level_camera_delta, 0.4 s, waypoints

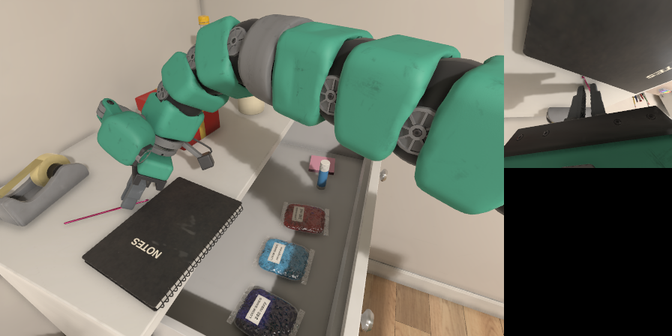R -227 339 351, -56 81 -19, 34 1 -94, 10. Camera 536, -1 62 79, 100 2 0

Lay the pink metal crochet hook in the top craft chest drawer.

R500502499500500500496
